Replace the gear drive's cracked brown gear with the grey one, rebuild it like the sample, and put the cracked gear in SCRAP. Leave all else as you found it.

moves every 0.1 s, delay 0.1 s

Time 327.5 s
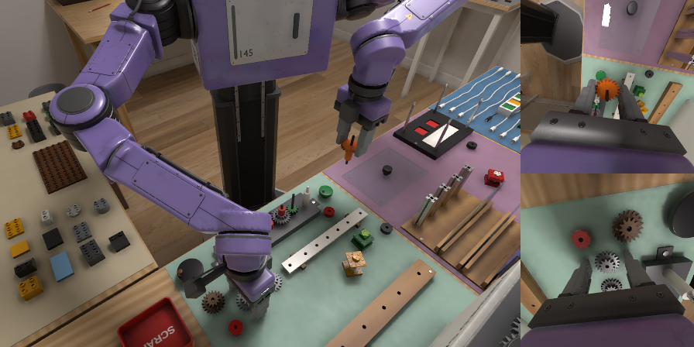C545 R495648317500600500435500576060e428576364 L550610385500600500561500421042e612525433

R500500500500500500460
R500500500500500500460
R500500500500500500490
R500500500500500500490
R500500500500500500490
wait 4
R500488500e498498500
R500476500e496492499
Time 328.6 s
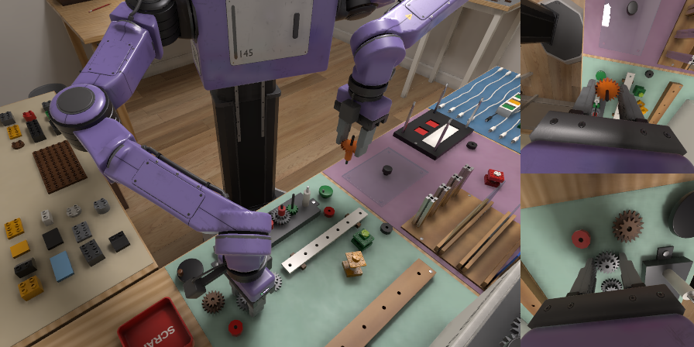C545 R495648317499600500435500576042e428576364 L550610385500600500561500421042e612525433

R500464500e495487498
R500460500e495484498
R500458500e495482498
R501458502e496482498
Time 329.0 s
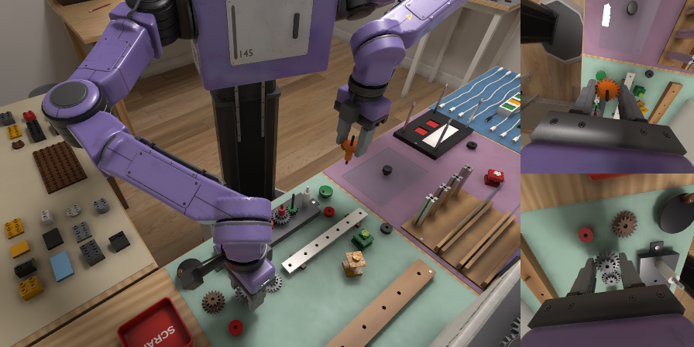C545 R495637317500600500435500576042e426572364 L550610385500600500561500421042e612525433

R503461510500502500500
R506466521501503500500
R510476537501506500500
R514484549501507500500e490490502
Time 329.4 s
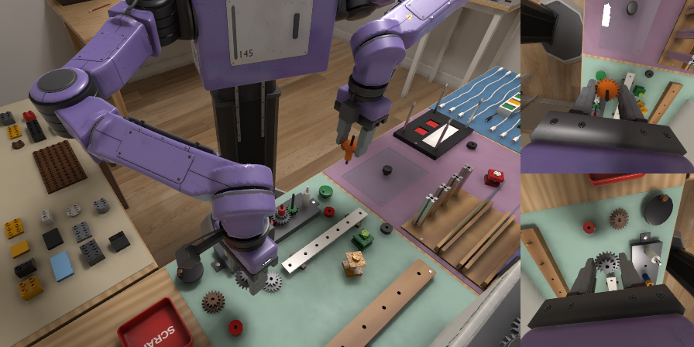C545 R496625320500600500437500577042e424566363 L550610385500600500561501421042e612525433

R516490558500508500500e491491502
R517493561501509500500e495492501
R518493562501509500500e499494500
R517494560501509500500
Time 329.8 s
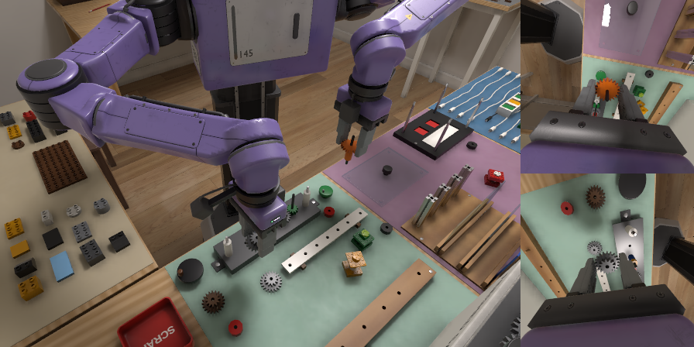C545 R501622338500600499444501583042e421564364 L550610385500600500561501421042e612525433

R515495551501507500500
R511497540500506500500
R507498526
R504499515
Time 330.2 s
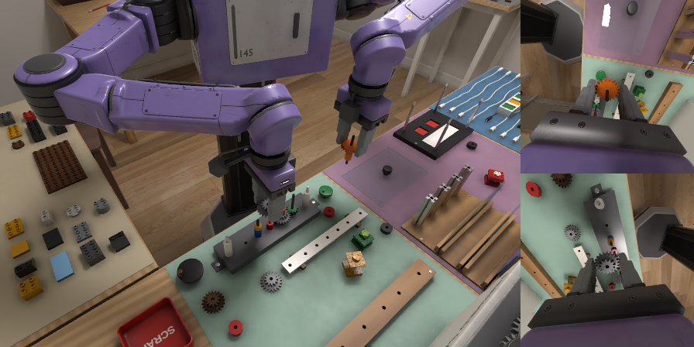C545 R505620353500600499450500587042e422562364 L550610385500600500561500421042e612525433

R502499507
R501500503501500500500
hold
hold
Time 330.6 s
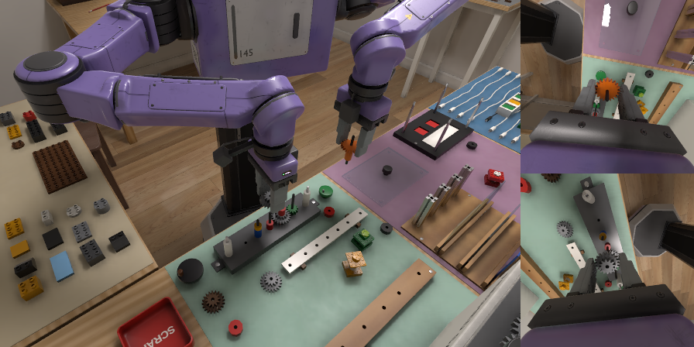C545 R506620356500600500451500587042e423561363 L550610385500600500561500421042e612525433

hold
R500510501
R500520501
R500527501e500517501
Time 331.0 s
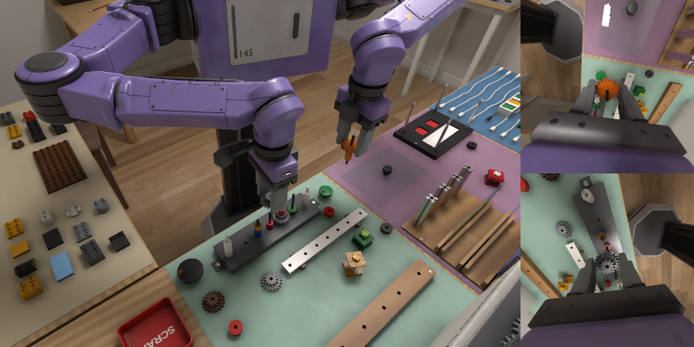C545 R506622356500600500451500587042e423562363 L550610385500600500561500421042e612525433

R500527500
R500522500
R500515500
R500509500
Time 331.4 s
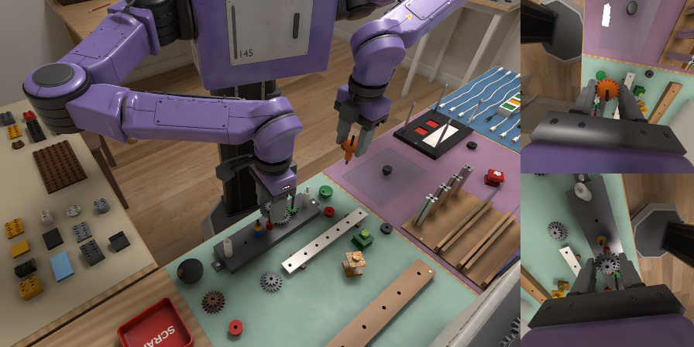C545 R506630356500600500451500587042e423567364 L550610385500600500561500421042e612525433

hold
hold
hold
hold
R500508500
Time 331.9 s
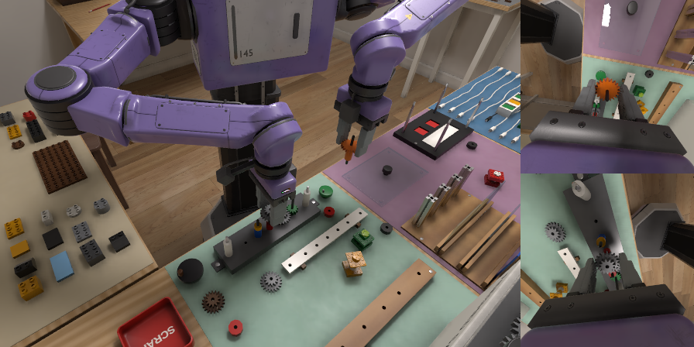C545 R506631356500600500451500587042e423567364 L550610385500600500561500421042e612525433

R500515500
R500519500
R500517500
R500514500
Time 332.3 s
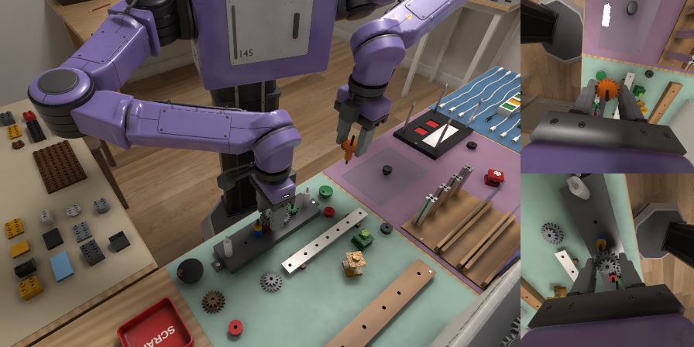C545 R506636356500600500451499587042e424569364 L550610385500600500561500421042e612525433

R500511500
R500507500
hold
hold
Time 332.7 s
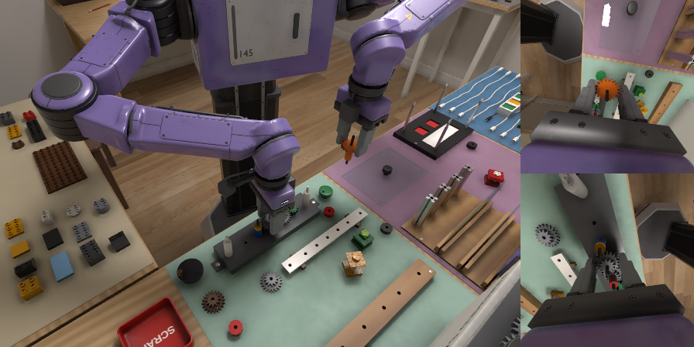C545 R506639356500600500451500587042e424570364 L550610385500600500561500421042e612525433

hold
R499501500
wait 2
R499501500500500500514
hold
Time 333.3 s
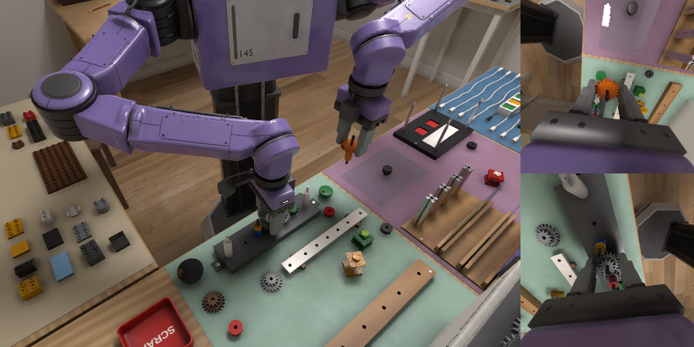C545 R506639356500600500451500587042e424570364 L550610385500600500561500421042e612525433

hold
hold
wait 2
R500492500e499499500
R500483500e498496500
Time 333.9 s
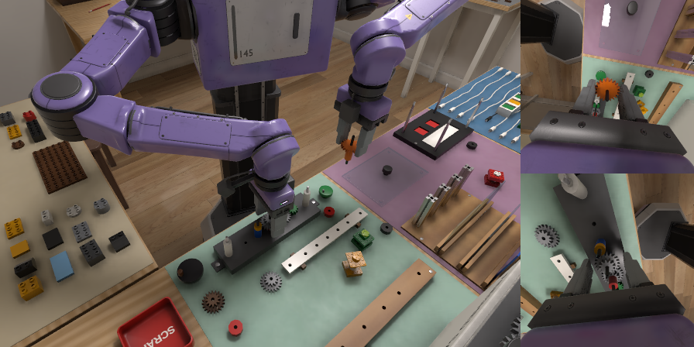C545 R506638356500600500451500587056e423570364 L550610385500600500561500421042e612525433

R500472500
R499466500500499500474
R491467493499494500500
R483475487500489500500
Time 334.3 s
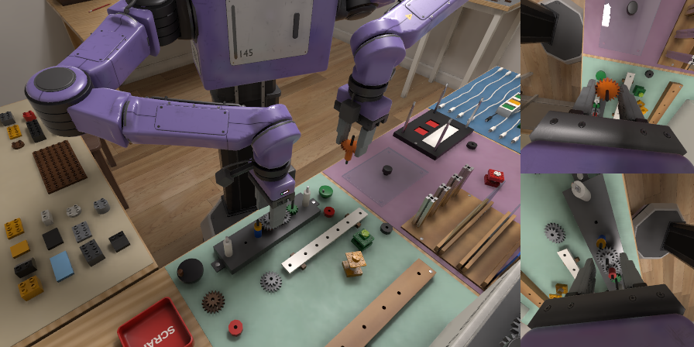C545 R505628355500600500449500586030e422566364 L550610385500600500561500421042e612525433

R481497485500488500500e484503506
R484518488500490500500
R490530492500493500500
R495529496
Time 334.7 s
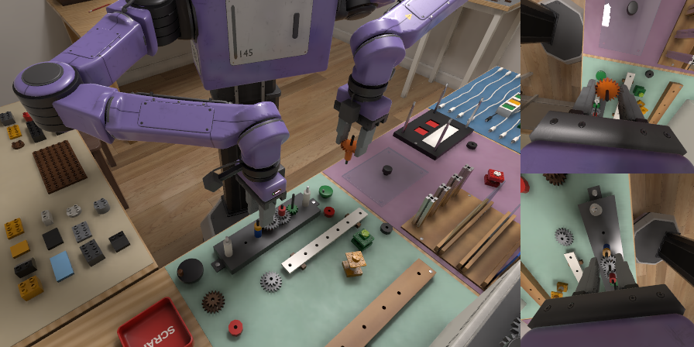C545 R500631351500600500440500580030e418568366 L550610385500600500561500421042e612525433

R498519499
hold
hold
hold
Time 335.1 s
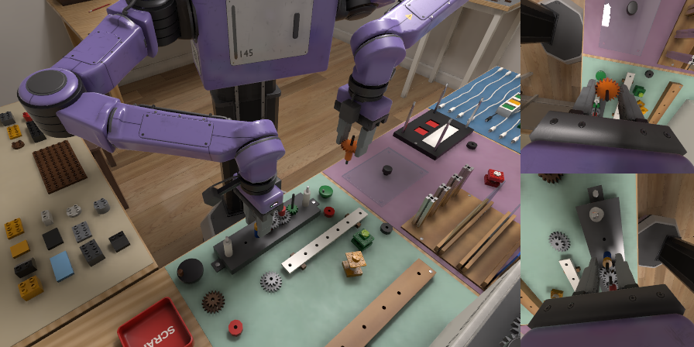C545 R500636351500600500439500579030e418570366 L550610385500600500561500421042e612525433

R500501500
hold
R500500500500500500470
hold
hold
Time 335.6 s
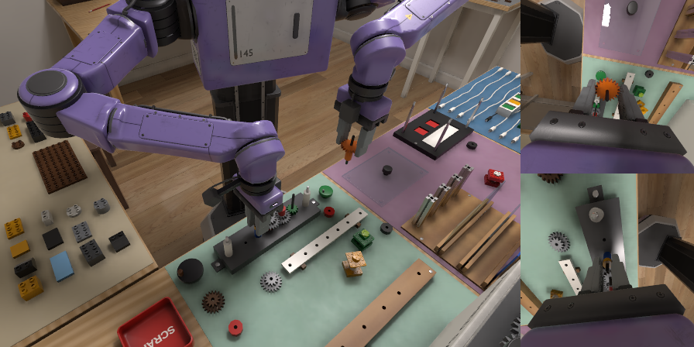C545 R500636351500600500439500579015e418570366 L550610385500600500561500421042e612525433

hold
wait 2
R500493500
R500485500
R500478500
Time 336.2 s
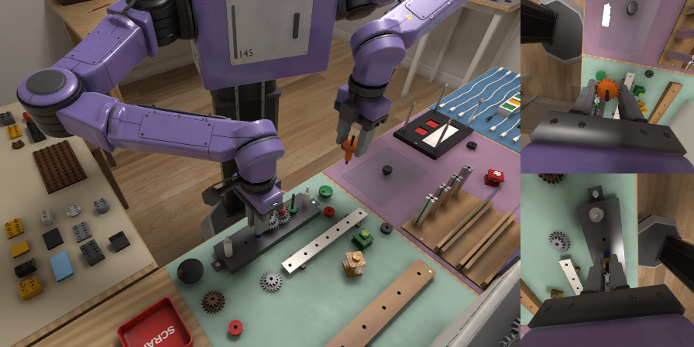C545 R500634351500600500439500579015e417569366 L550610385500600500561500421042e612525433

R501474501e499490499
R506473505
R512474510
R516480512
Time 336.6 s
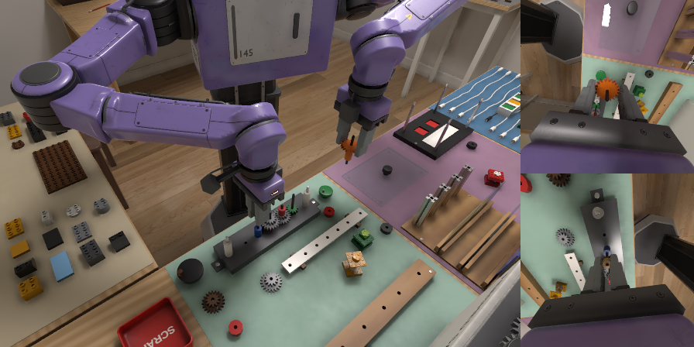C545 R501626352501600500439501579015e418566365 L550610385500600500561500421042e612525433

R517488513
R513494510
R509497507
hold
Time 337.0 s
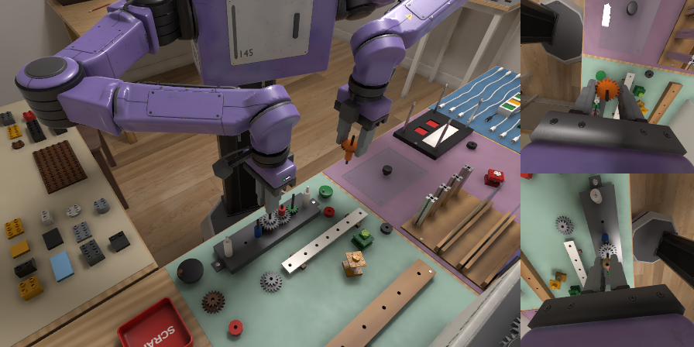C545 R506623356500600500439500579015e422563364 L550610385500600500561500421042e612525433

hold
R501500501
hold
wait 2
R500508500
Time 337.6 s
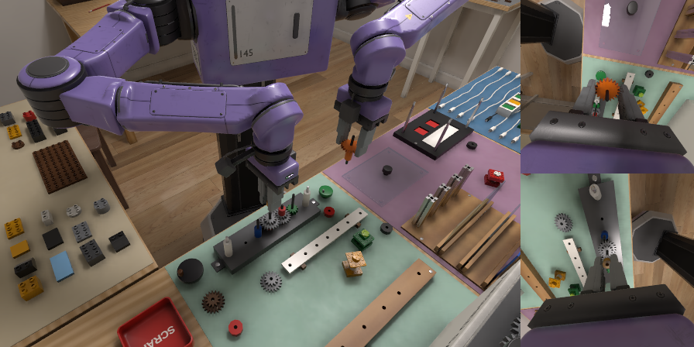C545 R506623356500600500439500579015e422563364 L550610385500600500561500421042e612525433

R500515500e503509500
R500519500500500501500e503511500
R500517500e501513501
R500513500e500510501
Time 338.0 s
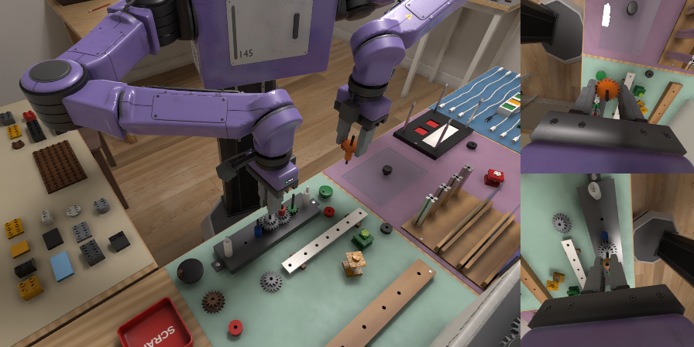C545 R506627356500600500439500579015e423566364 L550610385500600500561500421042e612525433

R500510500e499507501
Re501502500
hold
hold
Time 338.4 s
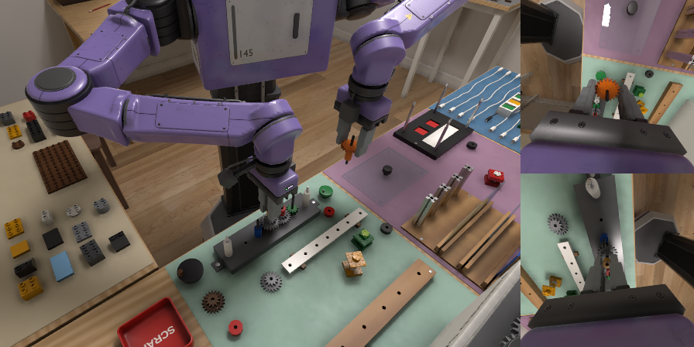C545 R506630356500600500439500579015e423568364 L550610385500600500561500421042e612525433

hold
R500506500
R499511500
R499513500
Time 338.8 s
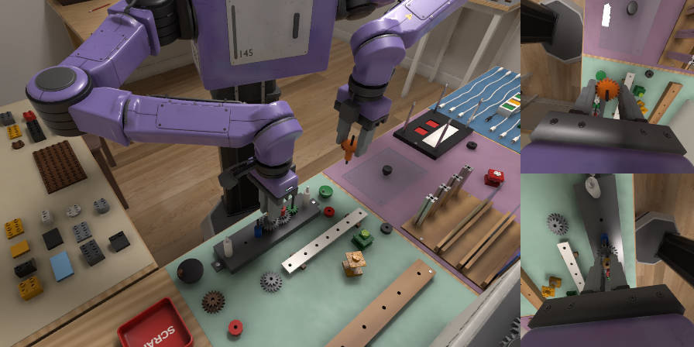C545 R506632356499600500439500579015e423568364 L550610385500600500561500421042e612525433

R500511500
R500507500
hold
hold
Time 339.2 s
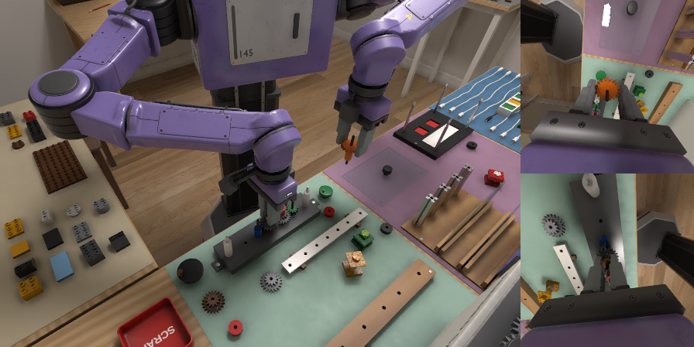C545 R506634356499600500439500579015e423569364 L550610385500600500561500421042e612525433

hold
R500501500500500500513
hold
hold
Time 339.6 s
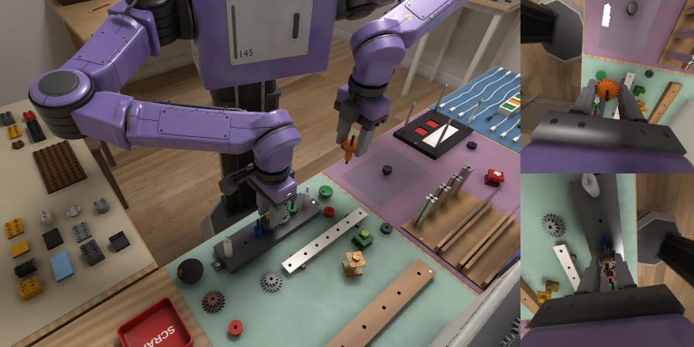C545 R506635356499600500439500579028e423569364 L550610385500600500561500421042e612525433

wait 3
R500487500
R500476498500501500532e498489499
R500469486e498489499
R499472472
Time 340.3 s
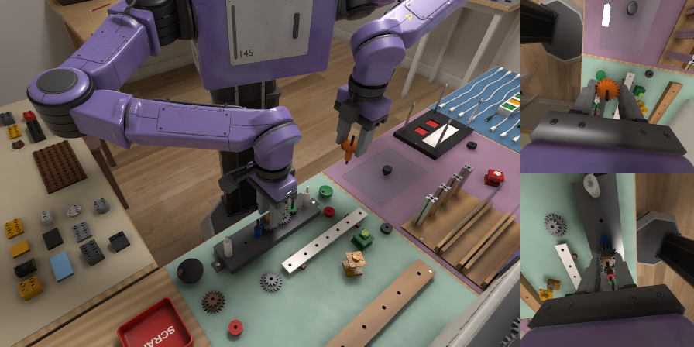C545 R506629355500600500439500580060e423567364 L550610385500600500561500421042e612525433

R499481456500501500469
R500492446
R500502440500502500500e513503497
R500511441500502500532e517509497
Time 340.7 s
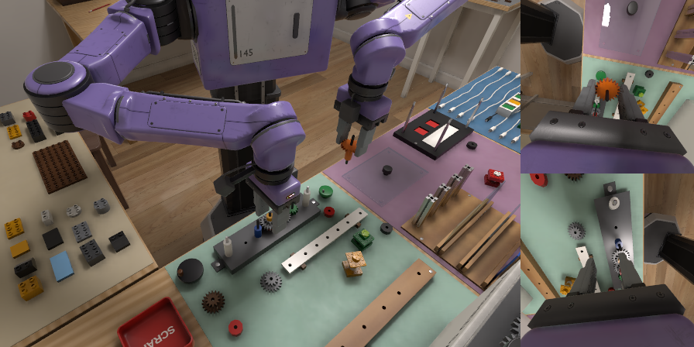C545 R506625342500600500440500580029e426565363 L550610385500600500561500421042e612525433

R499526451e518518498
R499539465
R499542480
R500537491
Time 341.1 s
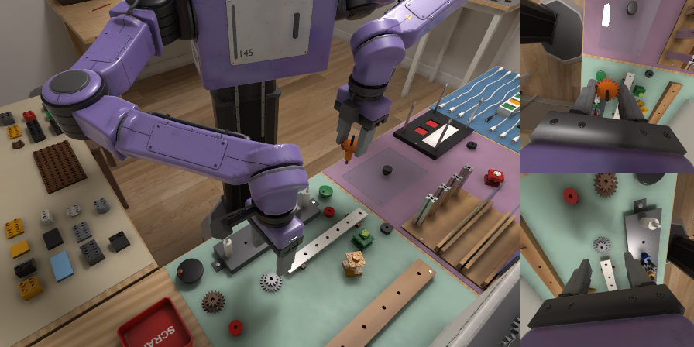C545 R506634327499600501441499581060e431571362 L550610385500600500561500421042e612525433

R500526497
R500515499
R500508500
R500503500
